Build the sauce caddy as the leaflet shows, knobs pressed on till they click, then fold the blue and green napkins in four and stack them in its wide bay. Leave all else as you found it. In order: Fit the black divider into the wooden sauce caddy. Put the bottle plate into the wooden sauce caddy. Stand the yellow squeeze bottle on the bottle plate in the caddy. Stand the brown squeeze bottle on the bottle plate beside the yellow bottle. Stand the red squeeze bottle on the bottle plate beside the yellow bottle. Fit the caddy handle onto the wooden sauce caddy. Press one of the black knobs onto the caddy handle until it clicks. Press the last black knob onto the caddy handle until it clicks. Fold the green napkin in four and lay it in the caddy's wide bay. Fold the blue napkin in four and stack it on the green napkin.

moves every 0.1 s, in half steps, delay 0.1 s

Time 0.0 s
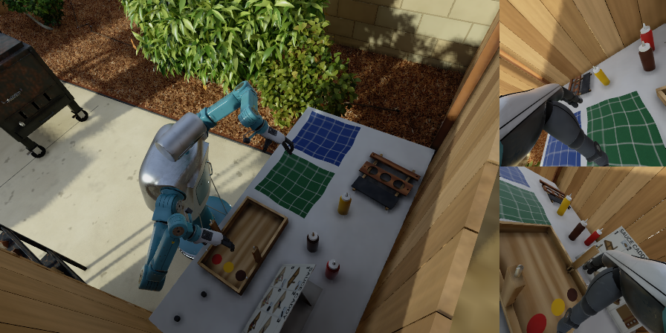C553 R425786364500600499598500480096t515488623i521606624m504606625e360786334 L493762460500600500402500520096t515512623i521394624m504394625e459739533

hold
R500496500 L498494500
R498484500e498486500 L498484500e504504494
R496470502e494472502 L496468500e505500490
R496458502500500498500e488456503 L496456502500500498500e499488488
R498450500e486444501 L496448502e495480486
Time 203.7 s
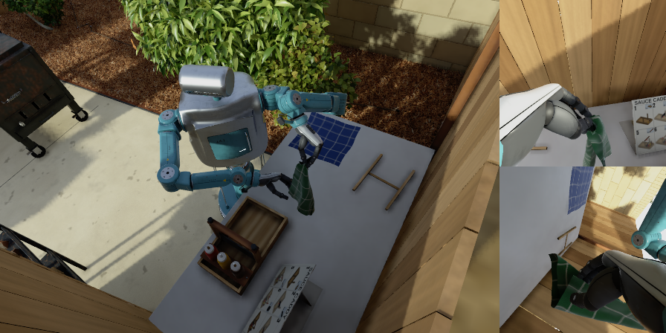C553 R500771408566538435570501571022t515529624i524565625m507565625e381743422 L519722411474582448408495539000t519456621i523444626m505463620e555723483

hold
hold
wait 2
Rt500505500i500497500m500496500
Ri500496500
Rt500505500m500495500
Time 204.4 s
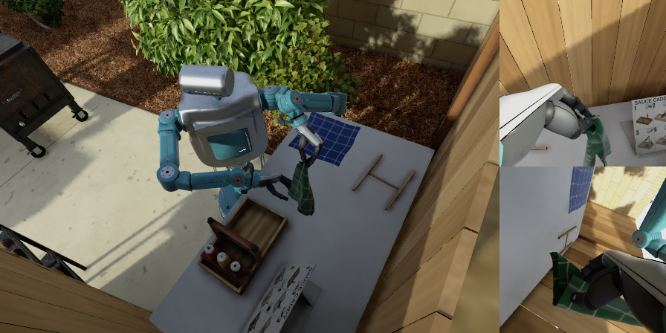C553 R500771407566538435570501571016t515532624i524563625m507563625e381742422 L519722411474582448408495539000t519456621i523444626m505463620e555723483

Rt500505500i500496500m500495500
Rt500504500i500496500m500495500
Rt500505500i500496500m500495500
Rt500505500i500496500m500495500
Rt500505500i500496500m500495500
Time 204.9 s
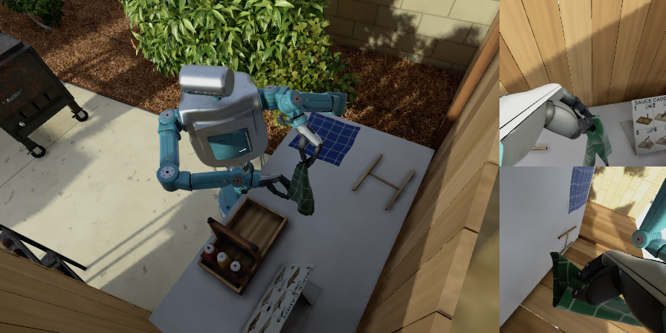C553 R500771407566538435570501571003t516539625i524557625m507555625e381742422 L519722411474582449408495539000t519456621i523444626m505463620e555723483

Rt500505500i500496500m500495500
Rt500506500i500495500m500495500
Ri500495500m499494499
Rt500504499i500494499m499494499
Rm499496498
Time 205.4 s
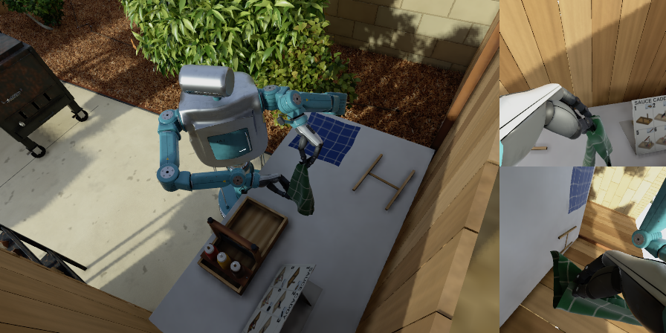C553 R500771407566538435570501571000t516540626i525552626m507552627e381742422 L519722411474582449408495539000t519456621i523444626m505463620e555723483

Rt500515495i498494498m499492496
Rt502528489i496490495m498487492
Rt503537482i494485493m498482489
hold
hold
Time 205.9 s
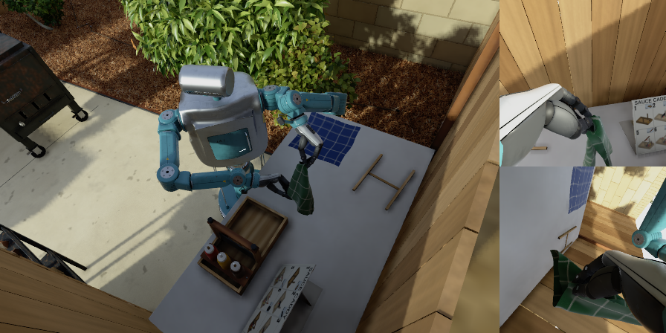C553 R500771407566538435570501571000t517543625i527549625m506549625e381742422 L519722411474582449408495539000t519456621i523444626m505463620e555723483

R502498500500500498500i492487494
Ri492487494m499487492
R500500500
Ri494486493
Ri496484492
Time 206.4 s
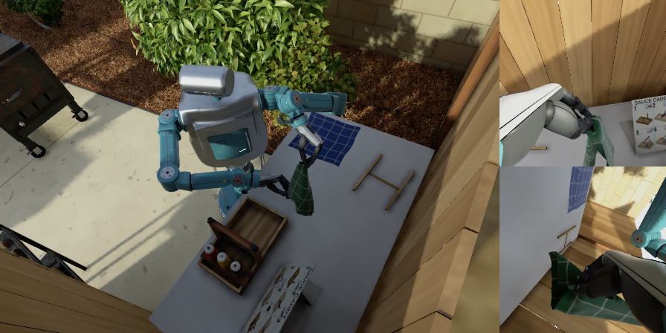C553 R500771407566537435570500571000t516544625i521552626m505546624e381743422 L519722411474582449408495539000t519456621i523444626m505463620e555723483

Ri498482492
R498500502t503533483
R488496507
R477492513i495482492m499491494
R471490514 L498506500500512494500e509498519
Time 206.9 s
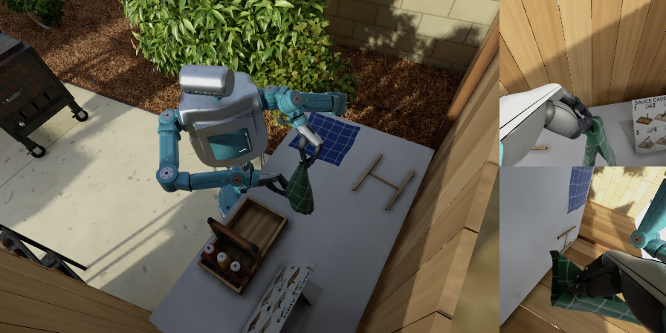C553 R498770409566537435570500571000t519544625i524553626m505542622e379744422 L519722411474582449408495539000t519456621i523444626m505463620e555723483

R473490518 L498512500499526488500e518498535
R475490520502500502500i498480491 L500516502497534484500e521508539
R475486518 L500520502497538482500
R477482521504500504500 L500522500497540482500
R478482523508502507500 L500520500497540482500
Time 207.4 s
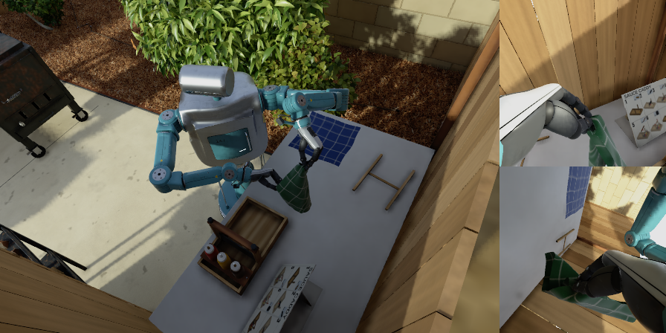C553 R490767414565540435571501571000t520548624i522557627m505538620e372743421 L518726412472585455424508564000t519456621i523444626m505463620e560725492

R480474529509502509500 L500520500497540482500
R480470535513502513500m500497498 L498520500497540482500
R479466539515504513500t499528485 L498520500497540480500
R479464539515504515500 L500520502497540480500
R479464539515504515500 L498520502497540482500
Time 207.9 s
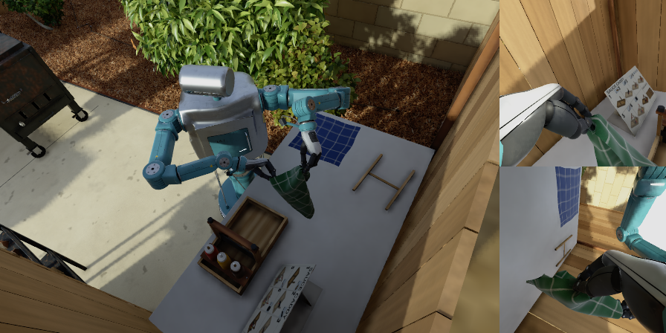C553 R485760423558553438573500569000t520549624i522557627m505536618e370732421 L518732412473589464455521587000t519456621i523444626m505463619e563730499

R479464539515504515500 L498520500497540482500
R479464539515504515500 L498520500497540482500
R479464539517504515500 L498520500497540482500
R481464541517502513500 L498520500497540482500
R481464539515502513500 L500522500497540482500
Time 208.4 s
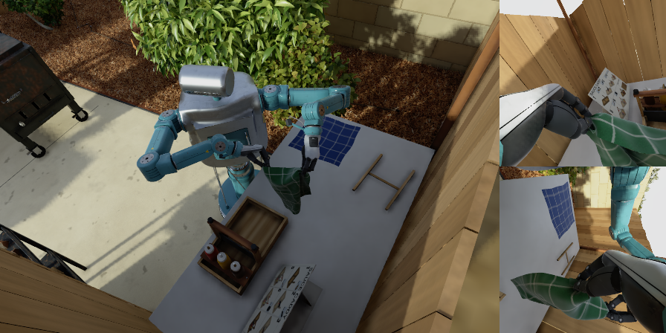C553 R479751434548569446575500566000t520550623i522558628m505536618e370720423 L518737413476593471493528596000t519456621i523444626m505464619e564733503

R482468535513504513500 L498522502497540480500
R482472531513504513500 L498520502497540480500
R491482519 L498520500497540482500
L496520500497540482500
L496520502497538482500
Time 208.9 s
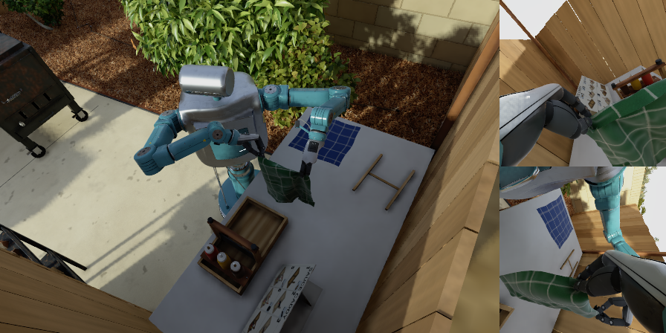C553 R475745440541577451576500565000t520550623i523559628m505536618e371714425 L517743413483596476533528590000t518455621i523444626m505464619e565735503

L498516502497532486500
L500510500499518492500
hold
L500500500
hold
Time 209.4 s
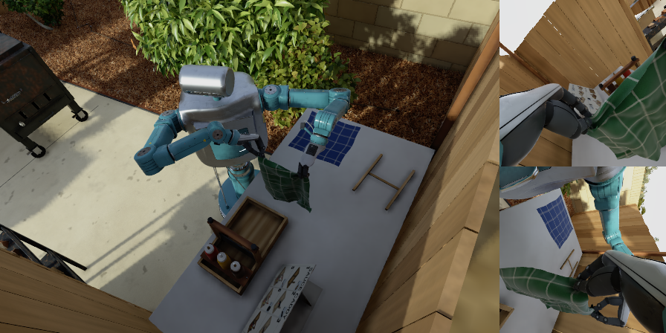C553 R475745440542576451576500565000t520550623i523559628m505536618e371714425 L517745413486596477548526584000t518455621i523444626m505464619e564736502

hold
hold
hold
hold
hold
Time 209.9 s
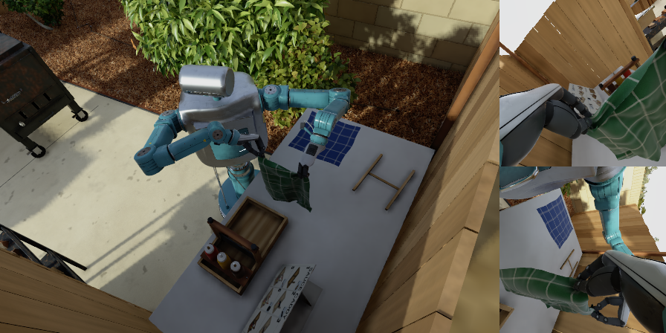C553 R475745440542576451576500565000t520550623i523559628m505536618e371714425 L517745413486596477547526584000t518455621i523444626m505464619e564736502

hold
hold
hold
hold
hold
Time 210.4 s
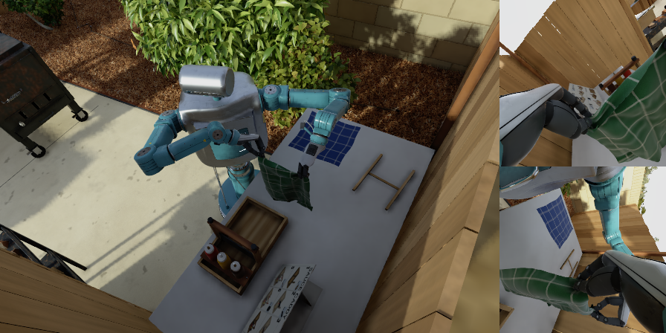C553 R475745440542576451576500565000t520550623i523559628m505536618e371714425 L517745413486596477547526584000t518455621i523444626m505464619e564736502

hold
hold
hold
hold
hold
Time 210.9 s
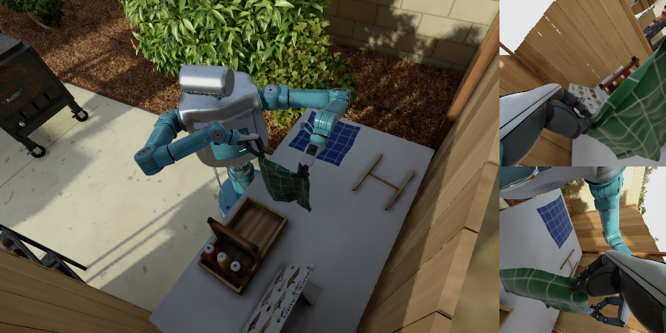C553 R475745440542576451576500565000t520550623i523559628m505536618e371714425 L517745413486596477547526584000t518455621i523444626m505464619e564736502

hold
hold
hold
hold
hold
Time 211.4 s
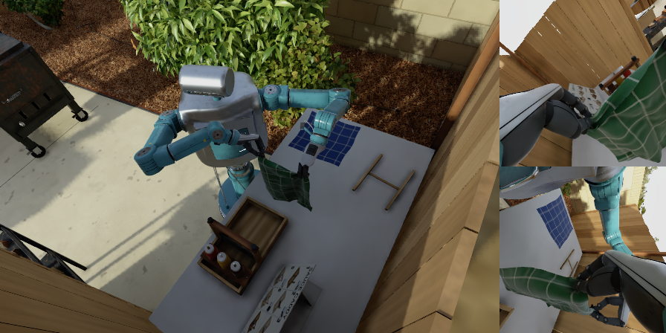C553 R475745440542576451576500565000t520550623i523559628m505536618e371714425 L517745413486596477547526584000t518455621i523444626m505464619e564736502

hold
hold
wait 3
R498500500
R496500496e498492504 L496500496500502498500 B499501501
R495500492 L493500491 B498501503
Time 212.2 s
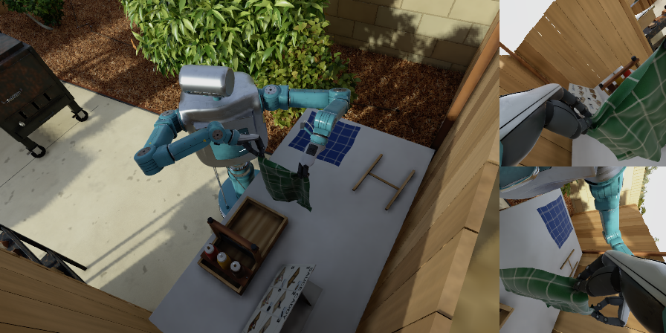C553 R475745440542576451576500565000t520550623i523559628m505536618e371714425 L517745413487597477548526584000t518455621i523444626m505464619e564736502

R491498489500502500500 L489500485500502500500 B497502505
R485500485500504500500 L483500481500502500500 B495504507
R481500481500504500500 L478500474500504500500 B494505509
R479500477500504502500 L476500470500504500500 B493506511
R476500472500506500500 L470500464500506500500e487494461 B492506512
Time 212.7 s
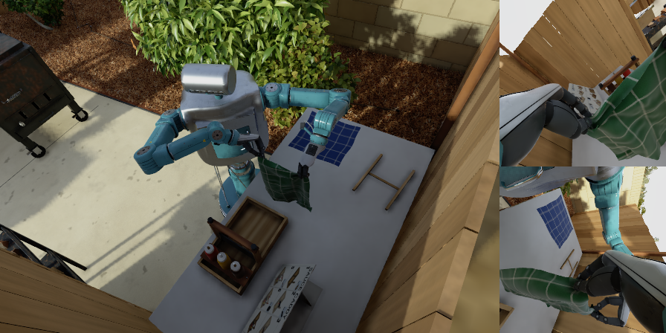C553 R475745440541577451576501565000t520550623i523559628m505536618e370715427 L517745413487597478548526584000t518455621i523444626m505464619e564736501

R474500468500506500500 L467500460498506500500 B490507513
R470500466500506500500 L463498457498506500500 B489508515
R466500464500506500500 L461500455500506500500 B489508516
R466500462500508500500 L459500451500508500500 B488508517
R463500459500508500500 L455500447500508500500 B488509518
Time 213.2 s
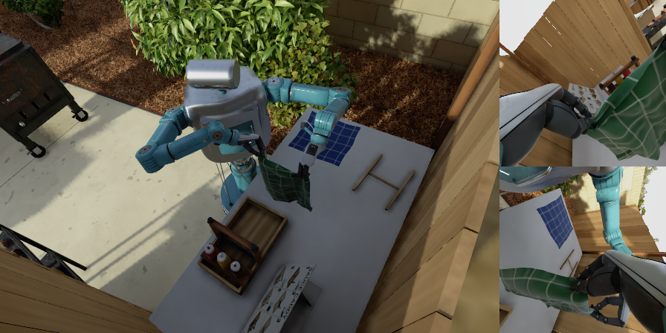C553 R475745440542576451576500565000t520550623i523559628m505536618e370717430 L517745413487597478548526584000t518455621i523444626m505464619e564735502

R463500459500508500500 L453500447498508500500 B487510519
R465500460500508502500 L455500447498506500500 B487510519
R463500457500508502500 L455500447500506500500 B487509518
R461500457500508500500 L455498447500508500500 B487509518
R463500457500508500500e457506507 L453500447498508500500 B488509518
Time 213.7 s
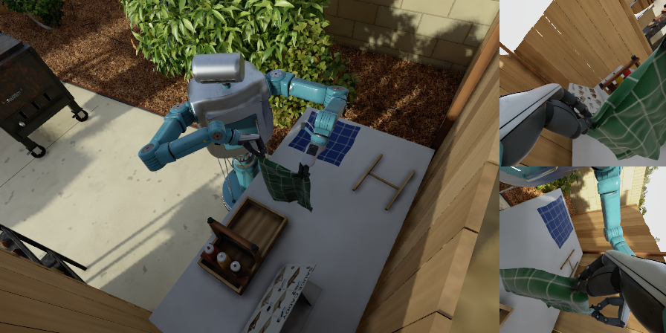C553 R475745440541577451576500565000t520550623i523559628m505536618e370721435 L517745413487597478548526584000t518455621i523444626m505464619e560734504

R466500462500508500500e465504508 L457500451498506500500 B488509518
R468500462500508500500e465504508 L461500453500506500500 B488509517
R468500464500506500500 L463500455500506500500 B489508516
R470498468500506500500 L465500458498506500500 B490507514
R474500470500506500500 L468500462498506500500e466486466 B491507513
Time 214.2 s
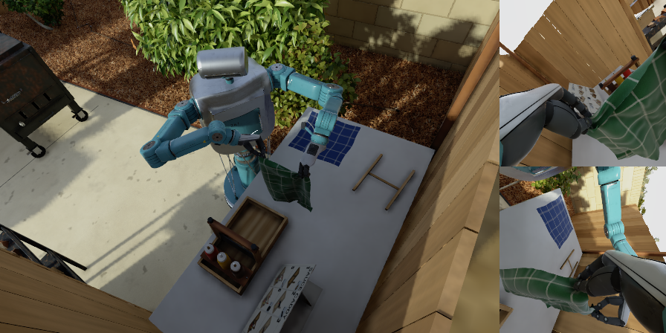C553 R476745440542577451576500565000t520550623i523559628m505536618e370722440 L518745413487597478548526584000t518455621i523444626m505464619e554733507

R478500472 L472500466 B493506511
R481500479500504500500 L478498472500502500500 B494505509
R485502481 L481502477500504500500 B495504508
R487500485500502500500 L485500483 B496503506
R493500491500502500500 L493500489 B497502504
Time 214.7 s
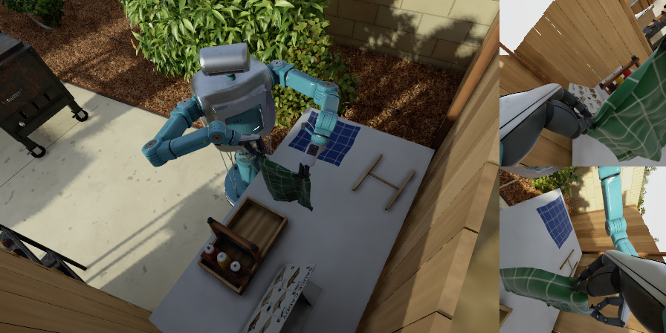C553 R476745440542577451576500565000t520550623i523558628m505536618e371724442 L518745413486596477548526584000t518455621i523444626m505464619e550731508

L496500494
hold
hold
hold
hold
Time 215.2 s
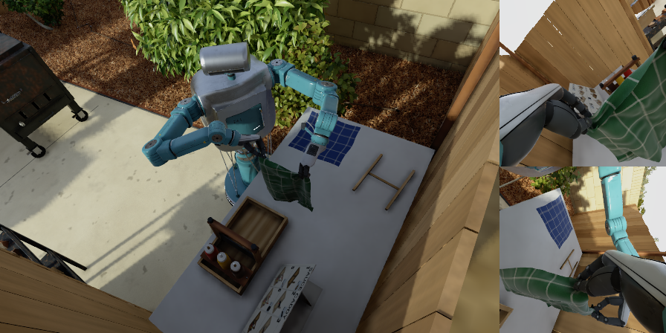C553 R476745440542577451576500565000t520550623i523559628m505536618e371724443 L518745413487596477548526584000t518455621i523444626m505464619e549731508

hold
hold
R488522503500494500500 L488522499
R476544506500486500500 L478544501
R465562508500480500500 L470564500
R469570512502478500500 L472572504500500498500
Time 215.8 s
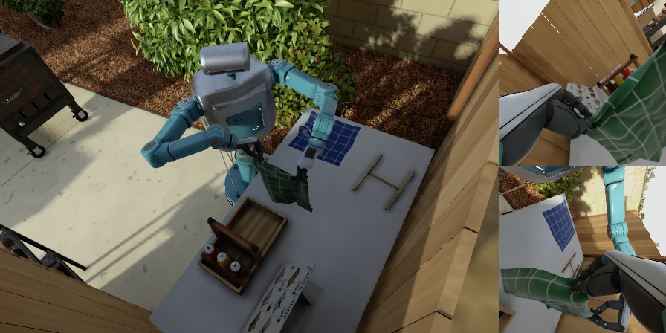C553 R472753441546577455570500571000t519550623i523558628m505536618e366730443 L514753413487596477547526584000t518455621i523444626m505464619e550735509

R485574521504484502500 L487578515502500498500
R504574530506492506500e506524496 L508576529504500498500
R519572539505496508500e523514491 L522574537504500498500e532534532
R527568542507498509500 L527570542504500498500e534528538
R531566544507500509500 L529566544504502498500
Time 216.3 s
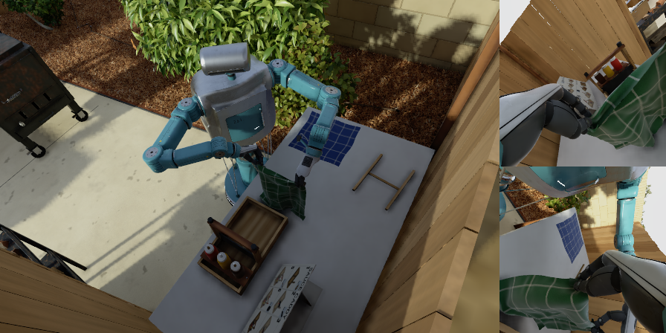C553 R473772449545581462564500577000t520550623i523558628m505536618e367737442 L516773420489597480548523585000t518455621i523444626m505464619e557745516

R533566546509500511500 L531568544506502496500
R535566548509500511500 L535568546506500496500
R537564549509500511500 L535566548506500496500
R537564551509500511500 L535564550508500497500
R537564551509500513500 L535564550508500497500
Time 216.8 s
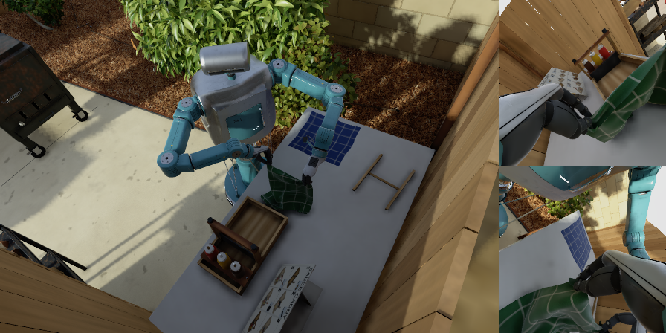C553 R482790462537588469564500577000t520550623i523558628m505536618e382744439 L525790433492599485549517586000t518455621i523444626m505464619e564753528

R537564551509500513500 L535564550506500496500
R537562551509500511500e564526500 L537564551506500496500
R537558551509500511500 L535562550508500497500e517510543
R535556548511500513500 L533558548508500497500
R535554546511500513500 L533554546506500496500
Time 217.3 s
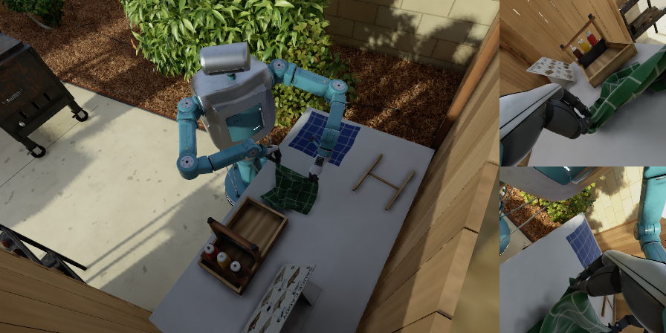C553 R492807476527594477564500577000t520550623i523558628m505536618e400751440 L534807447495599491549510587000t518455621i523444626m505464619e569757539

R535554546509500511500 L533554546506500496500
R535552546509500511500 L533554548506500496500
R533552546509500511500 L531552546506500496500
R531546544509500511500 L529548542506500496500
R528540538507500509500 L526542538506500498500
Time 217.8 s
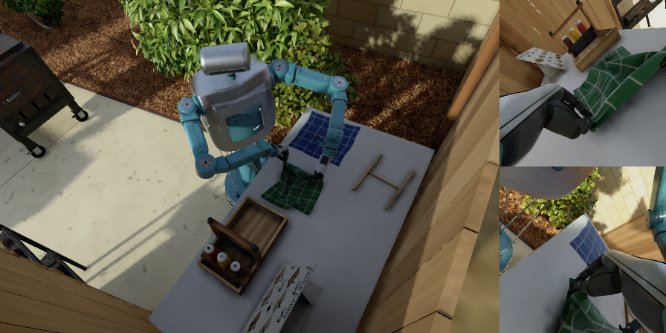C553 R500821488516598486564500577000t519550623i523558628m505536618e415760445 L543821459498600496549504587000t518455621i523444626m505464619e571760549

R522530530506500506500 L522532532504500498500
R519522523506500504500 L519522523504500498500
R517518521506500504500 L515518521
R515518519504500504500 L513516519502500498500
R509510513 L507510512
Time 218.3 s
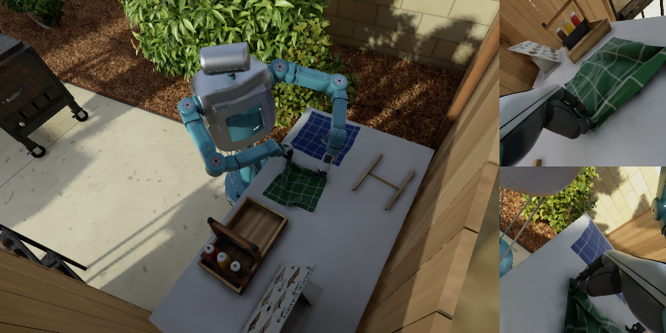C553 R505827495511599491564500577000t519550623i523558628m505536618e423765450 L547827466500600499549501587000t518455621i523444626m505464619e572761554

hold
R500500500500500500500
hold
R500500500
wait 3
R499500512 L506500502
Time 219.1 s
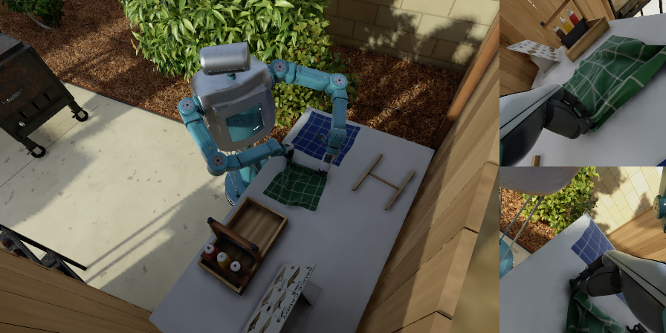C553 R506827496511599491564500577000t519550623i523558628m505536618e424765451 L548827466500600500549500587000t518455621i523444626m505464619e572761554

R500500524 L510500505
R500500530 L512500507
R500500530 L512500505
R500500532 L508500503
R500500530
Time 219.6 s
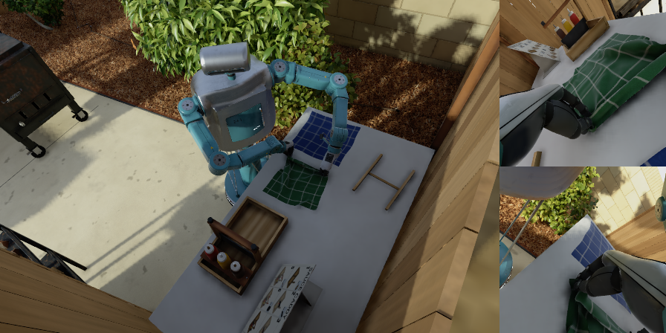C553 R506827502511599491564500577000t519550623i523558628m505536618e426766452 L550827467500600500549500587000t518455621i523444626m505464619e572761556

Re508496503 Lt500486494i496517493m500494503
R497500510i497478492m500499499 L504500498t498497500i497508497m499486505
Rt499517491i498481493m500504502 L506500498t497512503i499496499m499476506
R498502506t497504498i499488496m501510505 L506500498t497508503i500502499m499481506
Rt495488501i499499498m501520506 L506500498t496514502i500496499m499481503
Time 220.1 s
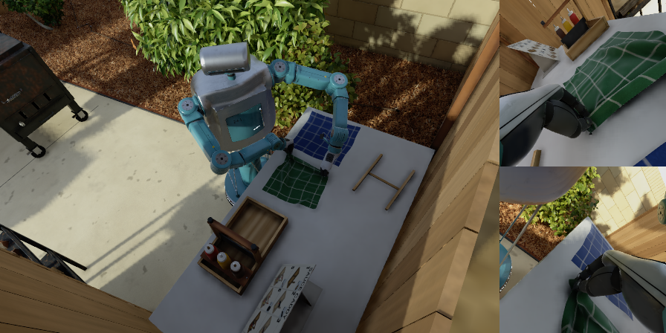C553 R506827505511599491564500577000t520549623i525558628m505538620e428766453 L550828468500600500549500587000t517460623i521442625m504448624e572761556

R500500502t495492501i499494498m502513505 L502500500t498513501i500490500m500486501
R500500502t494485501i499499498m502519505 Lt499512500i500489500m500489500
R500500504t494480500i499506497m501521502 L500498500t500501500i500498500m500501500
Rt497480499i499512498m500521500 L502482500t501502500i500497500m500499500
R500498500t500499500i500502500m499500500 L504464496
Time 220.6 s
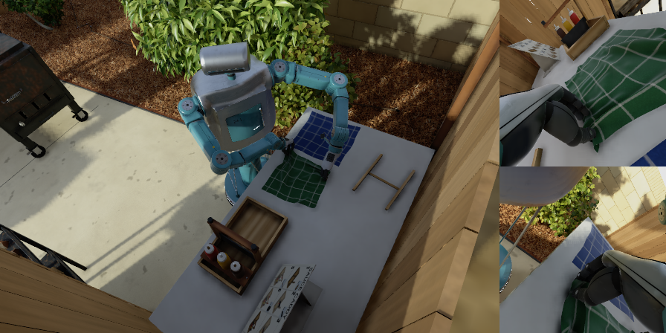C553 R506828506511599491564500577017t514531624i524559624m507565625e428766453 L551827468500600500549500587024t515473625i521434625m504433625e572760556

R498484500t501501500i500503501m500497500 L501456486t500508500i500491500m500492500
R498470498t501497501i500507501m500501500 L494460476t500502500i500498500m500498500e501482478
R495464492500498502500t501490500i500512500m500509499 L485462455t500505500i500495500m500495500
R489466481502498502500t501498500i500503500m500501500 L480466439t500502500i500499500m500498500
R480470463504496504500t500496500i500504500m500503500 L478470436t500507500i500494500m500493500
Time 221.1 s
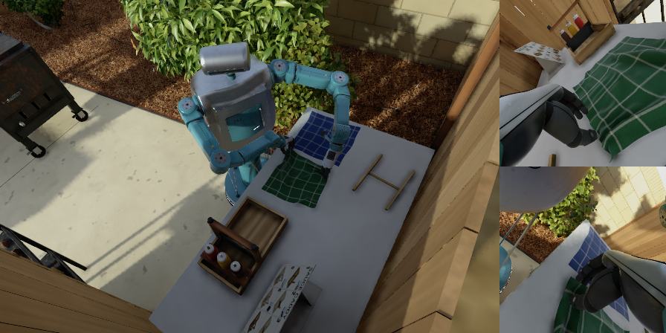C553 R505822505510599491563500577034t515522624i524571625m507572625e426762451 L549817461500600500549500587037t515479625i521427625m504427625e572757549

R471476446506492506500m500502500 L481474447i500495500m500495500
R466480436505490508500t500494500i500506500m500506500 L488484469
R465482430505490508500t500498500i500502500m500502500
R465482428505490508500t500496500i500504500m500504500
R465482428505490508500t500498500i500502500
